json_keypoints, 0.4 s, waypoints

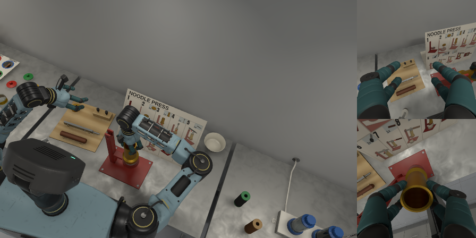R 413 -84 249, 0 -1 -100, -57 -82 1, 35, tips 19 -25 130, 19 26 131, -19 26 130, -19 -26 130. L 501 170 380, 63 -30 -71, -44 -90 -1, 62, tips 19 39 131, 19 -39 131, -19 -40 131, -19 40 131. Base. Camera -96 -274 1281, 57 1 -82, 21 -97 13
{"right": {"points": [413.9, -83.0, 369.1, 429.1, -61.5, 248.7, 397.6, -107.1, 249.4], "thumb": [19.5, -25.3, 129.9], "index": [18.6, 26.4, 130.5], "middle": [-18.6, 26.5, 130.5], "ring": [-18.6, -26.4, 130.4]}, "left": {"points": [425.1, 205.9, 465.1, 483.1, 132.6, 379.3, 519.0, 206.7, 379.8], "thumb": [18.6, 39.2, 131.0], "index": [18.6, -39.4, 131.0], "middle": [-18.6, -39.7, 131.3], "ring": [-18.6, 40.0, 131.2]}, "base": [0.0, 0.0, 0.000]}

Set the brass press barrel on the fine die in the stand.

{"right": {"points": [413.9, -83.7, 351.6, 425.0, -67.2, 231.5, 401.9, -100.8, 231.7], "thumb": [18.7, 0.5, 119.0], "index": [20.6, -14.6, 107.5], "middle": [-16.6, -14.5, 107.5], "ring": [-16.6, 14.6, 108.4]}, "left": {"points": [424.5, 205.8, 465.4, 482.6, 132.6, 379.6, 518.4, 206.6, 380.1], "thumb": [18.6, 39.3, 131.0], "index": [18.6, -39.2, 131.0], "middle": [-18.6, -40.0, 131.3], "ring": [-18.6, 40.6, 130.9]}, "base": [-0.1, 0.0, 0.000]}
